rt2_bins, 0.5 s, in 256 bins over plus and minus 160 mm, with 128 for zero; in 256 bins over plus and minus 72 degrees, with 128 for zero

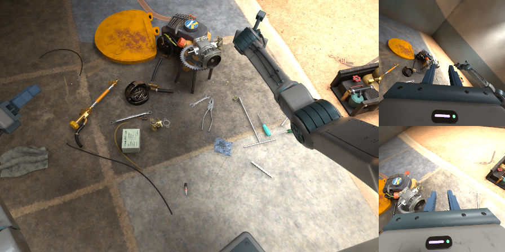R 742 -662 406, 40 -68 -62, -86 -50 0, 28. L 823 90 557, 38 -92 -9, -69 -35 64, 33. Camera 228 87 1167, 39 -36 -85, -61 -79 6

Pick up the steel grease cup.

0 128 128 108 128 128 128 190 128 128 108 128 128 128 178
